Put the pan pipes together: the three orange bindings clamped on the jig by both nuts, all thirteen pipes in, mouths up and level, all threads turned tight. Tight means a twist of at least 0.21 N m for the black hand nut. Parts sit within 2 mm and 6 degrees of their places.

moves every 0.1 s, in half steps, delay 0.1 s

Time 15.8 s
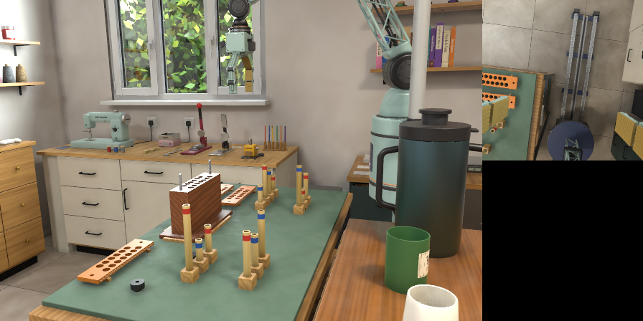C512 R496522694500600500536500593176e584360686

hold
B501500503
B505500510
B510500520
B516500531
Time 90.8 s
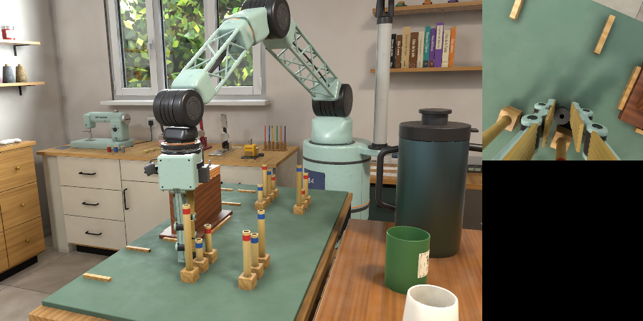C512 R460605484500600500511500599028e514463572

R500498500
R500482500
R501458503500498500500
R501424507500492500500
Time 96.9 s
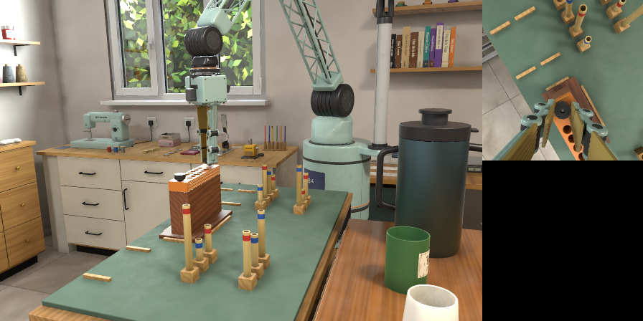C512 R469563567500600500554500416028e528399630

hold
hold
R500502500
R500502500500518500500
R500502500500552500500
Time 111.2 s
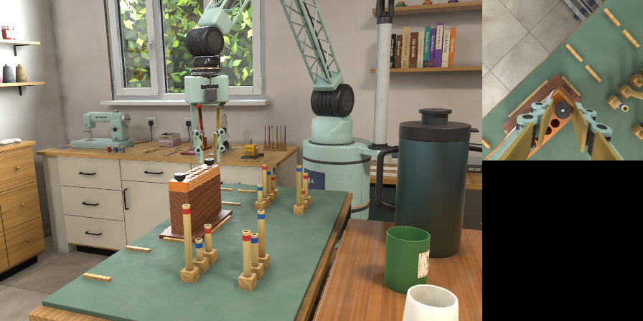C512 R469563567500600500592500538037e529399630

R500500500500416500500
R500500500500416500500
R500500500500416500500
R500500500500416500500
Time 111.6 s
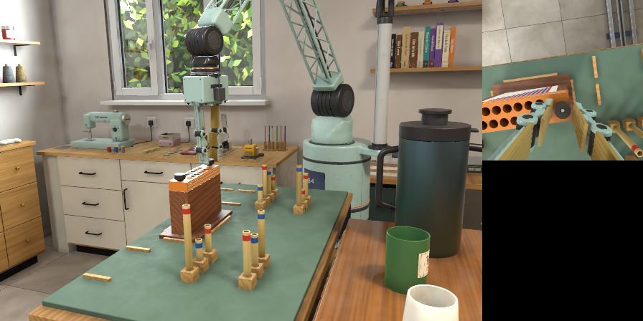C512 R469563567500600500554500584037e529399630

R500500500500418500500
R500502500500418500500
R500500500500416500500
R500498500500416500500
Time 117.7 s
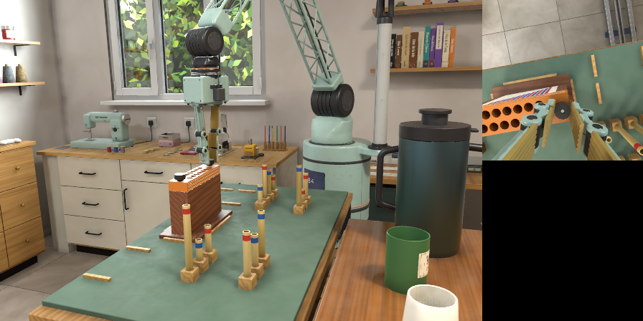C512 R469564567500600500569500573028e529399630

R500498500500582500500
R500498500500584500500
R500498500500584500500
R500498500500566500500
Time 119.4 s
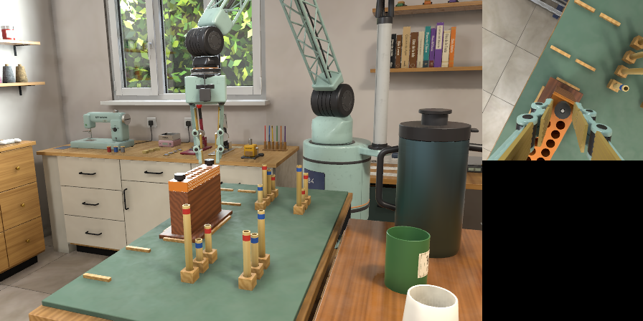C512 R469563567500600500600500499038e529399630

R500500500500450500500
R500500500500424500500
R500500500500414500500
R500500500500414500500
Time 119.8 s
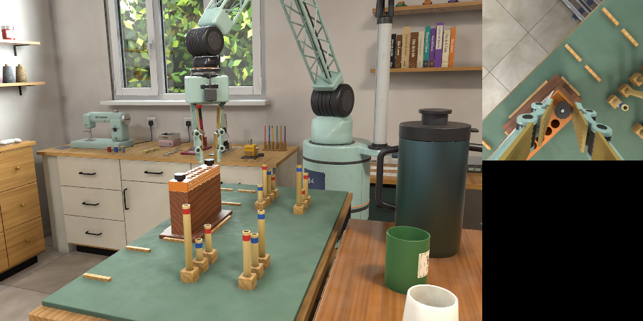C512 R469563567500600500593500537038e529399630

R500500500500414500500
R500500500500416500500
R500500500500416500500
R500500500500416500500
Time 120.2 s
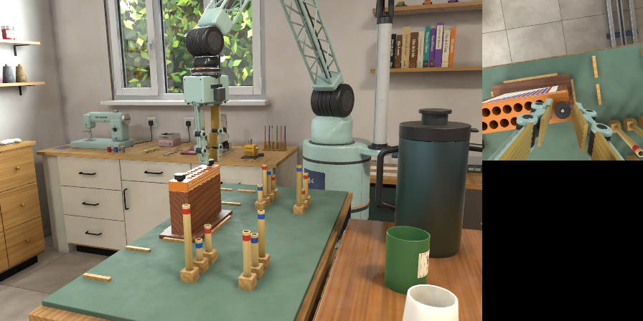C512 R469563567500600500554500584038e529399630

R500500500500414500500
R500500500500414500500
R500500500500414500500
R500500500500416500500
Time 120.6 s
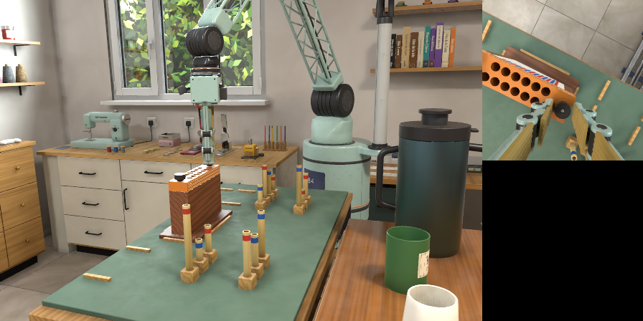C512 R469563567500600500495500600038e529399630

R500500500502416501500
R500500500502416501500
R501500498500414500500
R500500500500414500500
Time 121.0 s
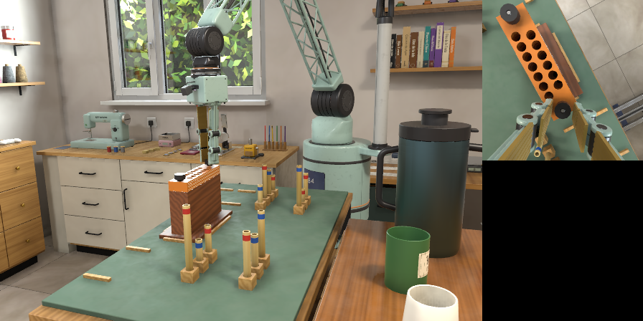C512 R469563567500600500439500579038e529399630

R500500500500416500500
R500500500500416500500
R500500500500416500500
R500500500500416500500
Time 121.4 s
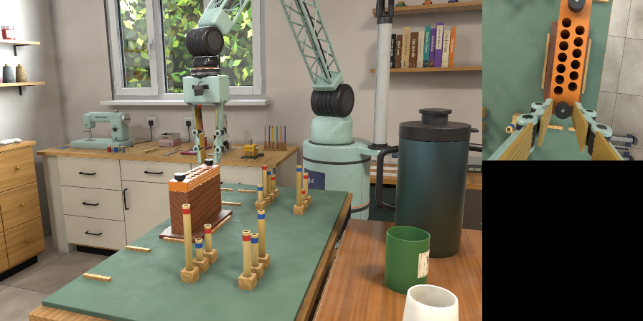C512 R469563567500600500404500529038e529399630

R500500500500416500500
R500500500500414500500
R500500500500414500500
R500500500500416500500
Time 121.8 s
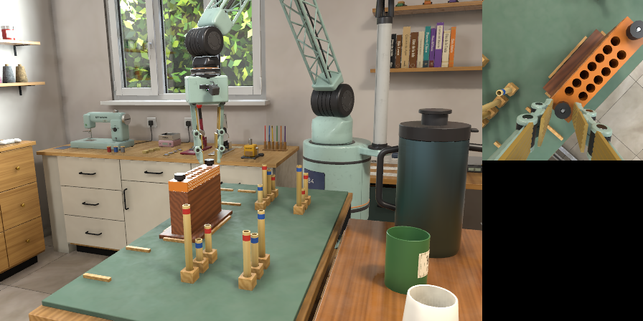C512 R469563567500600500405500468038e529399630

R500500500500416500500
R500500500500416500500
R498500499500414500500
R498500499500414500500
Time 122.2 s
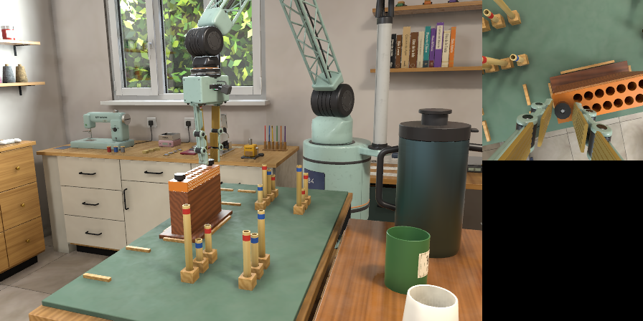C512 R469563567500600500441500420038e529399630

R500500500500416500500
R500500500500430500500
R500500500500452500500
R500500500500474500500
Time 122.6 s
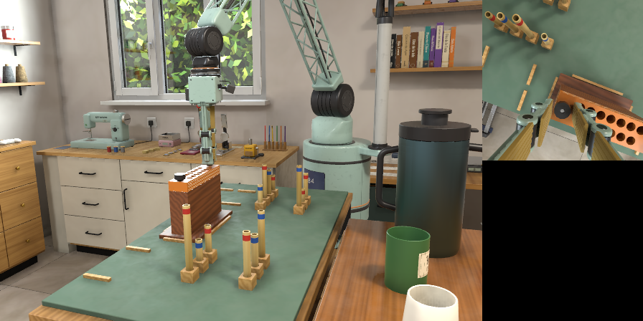C512 R469563567500600500491500400038e528399630

hold
hold
hold
R500500500500500500480
hold
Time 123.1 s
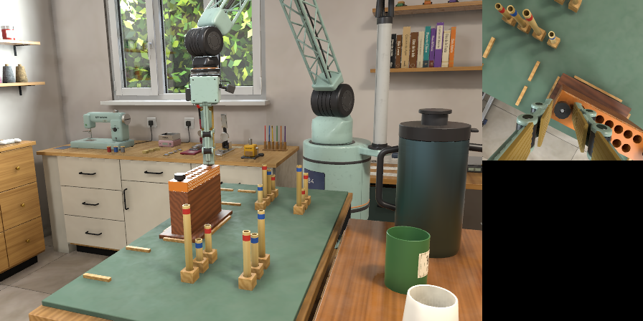C512 R469563567500600500499500400038e528399630

hold
hold
hold
hold
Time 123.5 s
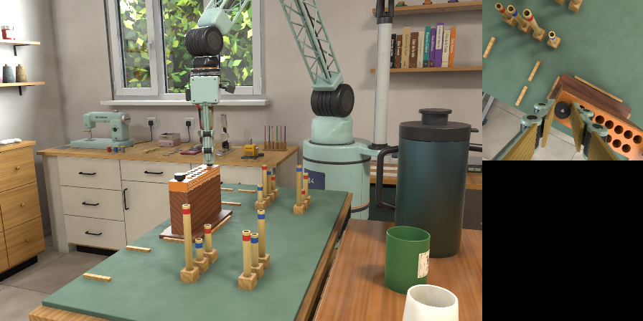C512 R469564567500600500499500400028e528399630

R500500500500518500500
R500500500500552500500
R500500500500576500500
R500500500500584500500
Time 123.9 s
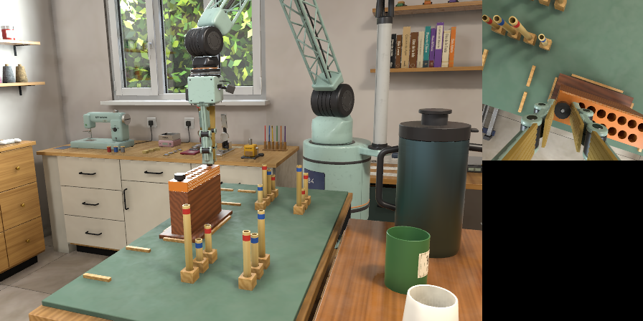C512 R469564567500600500475500403028e528399630

R500500500500586500500
R500500500500586500500
R500500500500586500500
R500500500500584500500
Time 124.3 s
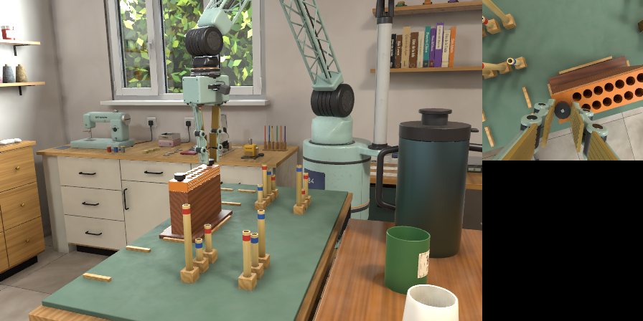C512 R469564567500600500424500435028e528399630

R500500500500584500500
R500498500500586500500
R500498500500586500500
R500498500500584500500
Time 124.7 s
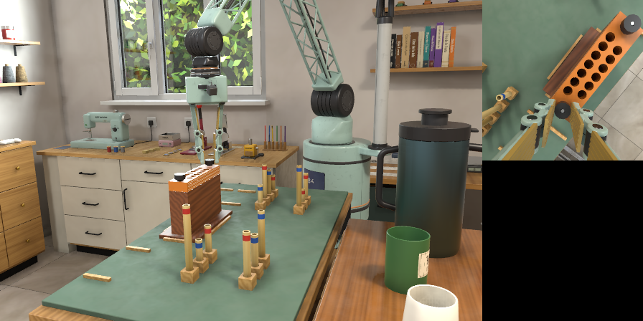C512 R469564567500600500400500491028e528399630

R500498500500584500500
R500498500500586500500
R500498500500586500500
R500498500500584500500
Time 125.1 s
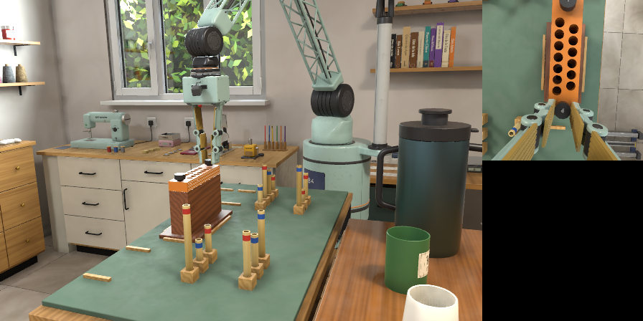C512 R469564567500600500414500550028e528399630

R500498500500584500500
R500498500500586500500
R500498500500586500500
R500498500500586500500
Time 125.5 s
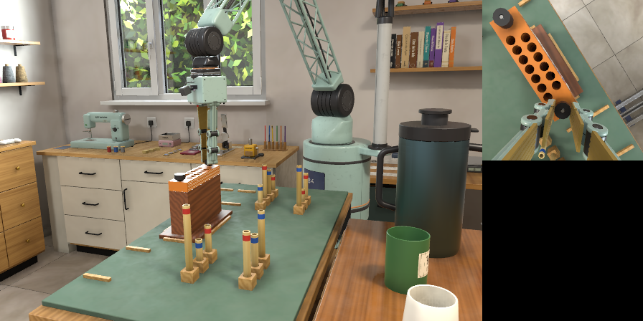C512 R469564567500600500459500591028e529399630

R500498500500584500500
R500498500500584500500
R500498500500584500500
R500498500500586500500
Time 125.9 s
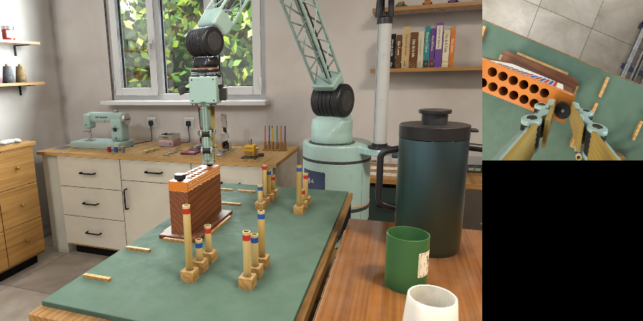C512 R469564567500600500518500598028e529399630

R500498500500586500500
R500498500500586500500
R500498500500586500500
R500498500500586500500
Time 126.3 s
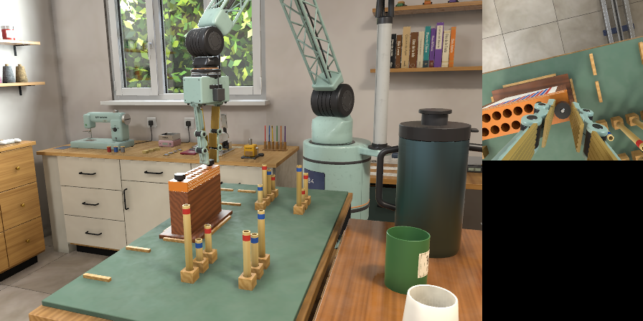C512 R469564567500600500572500570028e529399630

R500498500500586500500
R500498500500588500500
R500498500500588500500
R500498500500586500500
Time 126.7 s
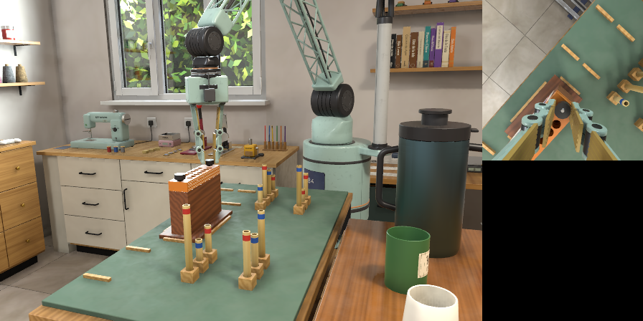C512 R469564567500600500599500515027e529399630

R500498500500580500500
R500498500500554500500
hold
hold
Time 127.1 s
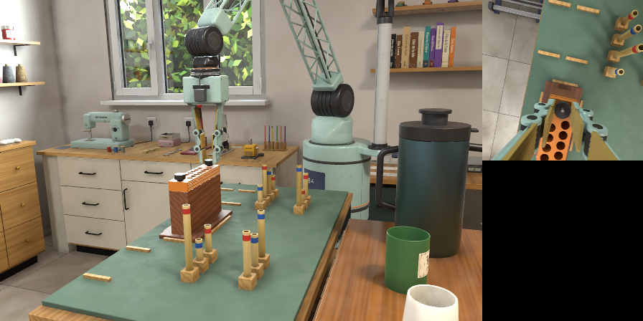C512 R469564567500600500596500471028e528399630

hold
R500500500500502500511
hold
hold
hold
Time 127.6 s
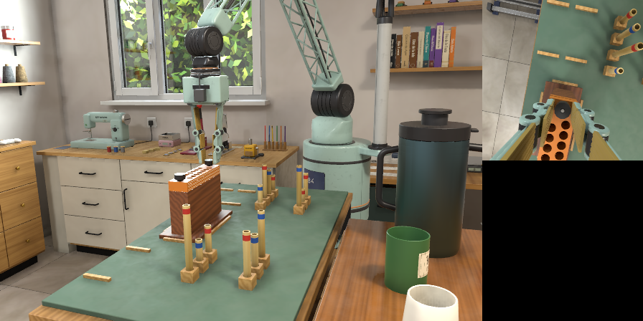C512 R469564567500600500596500470038e528399630

hold
hold
R500492500
R500476500
R500466491500492500500
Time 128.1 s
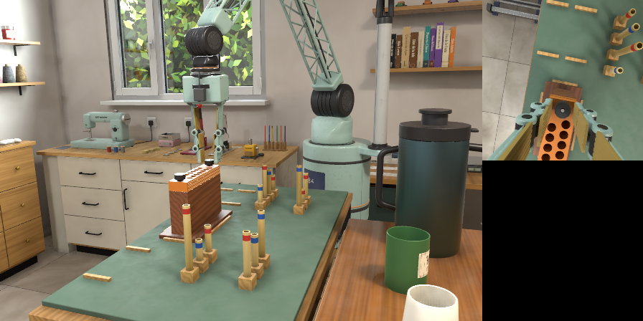C512 R469563567500600500595500470039e529399630

R500468473500476500500
R498480450500456500490
R496490431500438500500
R497496420498426499500
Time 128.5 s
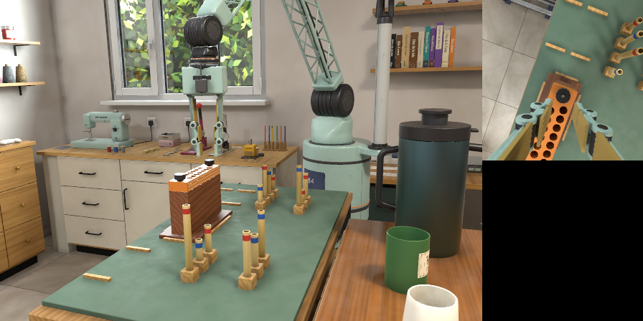C512 R469557560500600500600500491039e531398630

R498500414498422499500
R497502416497424501500
R497502416497424501500
R497502416496424500500
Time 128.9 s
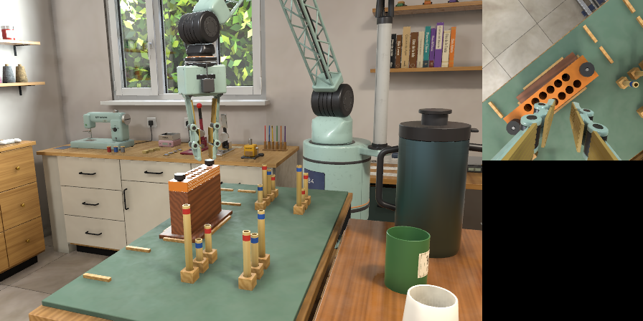C512 R468556543500600501589499545029e529404620

R498502414496424500500
R497500416495424502500
R497502416495424502500
R497500416495424502500
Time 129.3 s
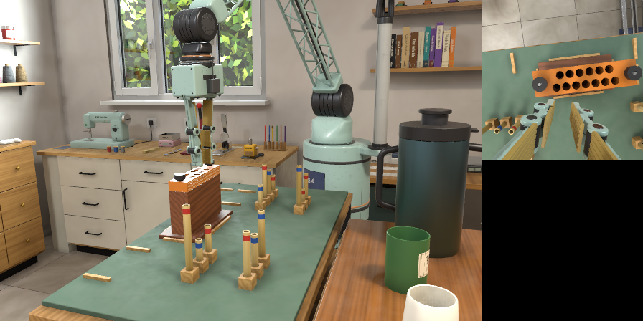C512 R467556525500600500552500585029e527412609

R497502416496424503500
R497502416496424503500
R497502416496422503500
R495502415496422500500
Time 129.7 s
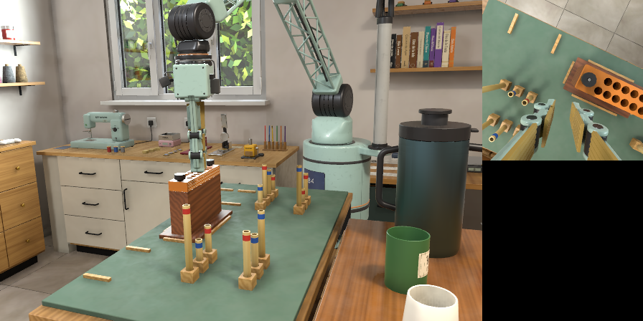C512 R467556508500600500499500600029e526421599

R495500415495424502500
R497502416495424502500
R498502417496424503500
R494502417496424503500
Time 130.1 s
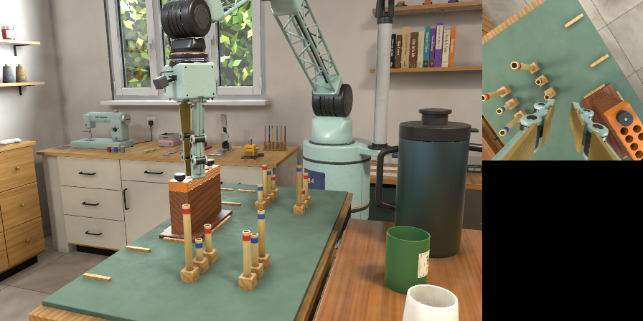C512 R466556491501600499446501584029e524433589

R495504415496424503500
R497502416496424503500
R497502416496424503500
R495504420494426504500
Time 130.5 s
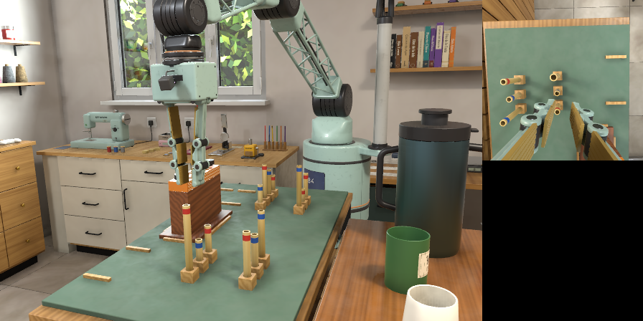C512 R465556474501600499410501544029e522448577

R495508424494432504500
R496512440496448503500
R497516461497468501500
R497516483497484501500
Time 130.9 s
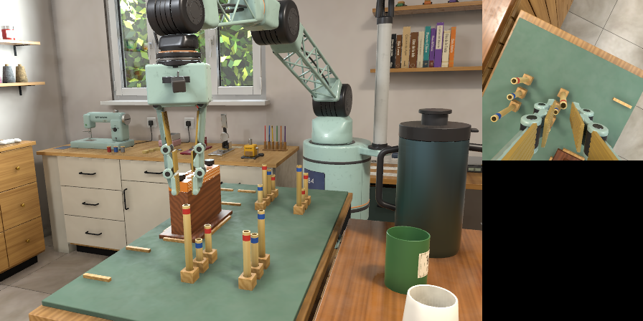C512 R464558460500600498400500501029e521467567

hold
R499502497
hold
hold
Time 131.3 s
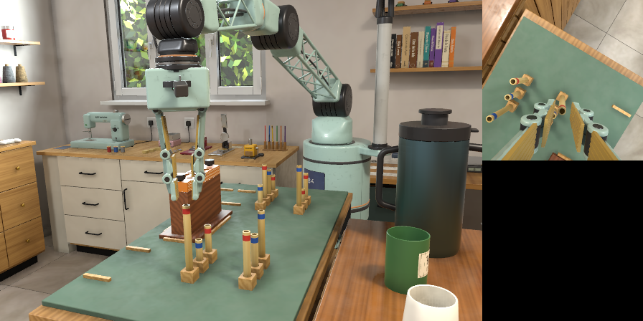C512 R464559458500600497400500497029e520471565

R500516500
R500532500
R500540500
R498530499
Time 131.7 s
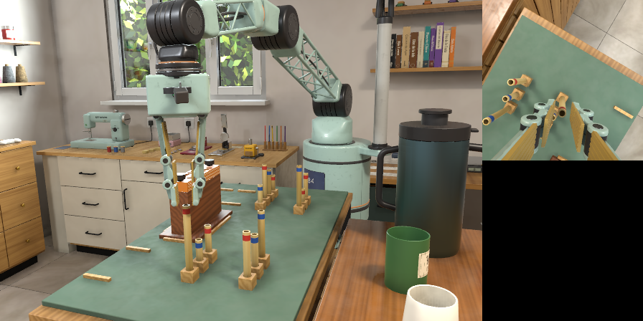C512 R464563458500600497400500497029e520471565

R500514500
R500506500
hold
R500500500500500500478
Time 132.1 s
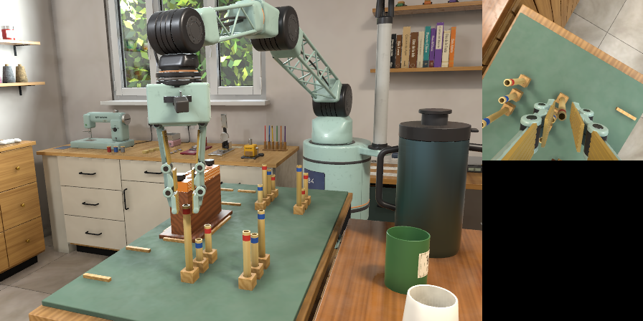C512 R464566458500600497400500497029e520472565

hold
hold
hold
hold
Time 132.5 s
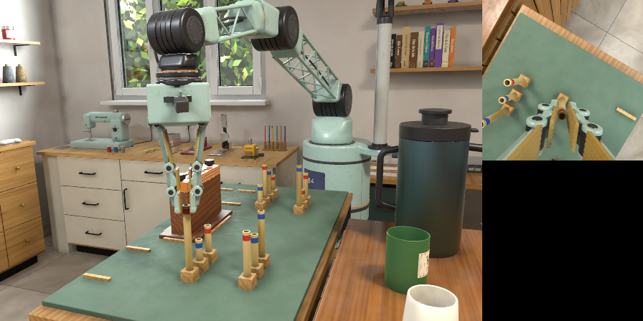C512 R464566458500600497400500497015e520472565

hold
R500496500
R500480500
R500458500
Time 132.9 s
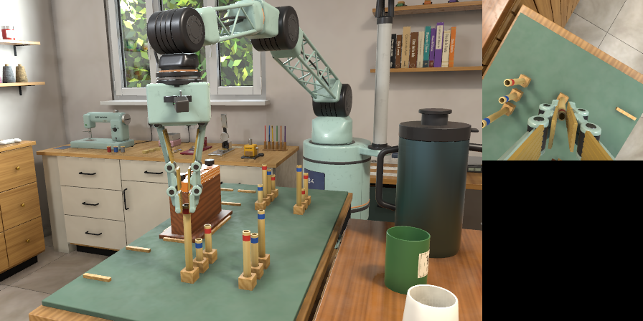C512 R464566458500600497400500497014e520472565

R500426504
R500404513
R501394534
R503402553
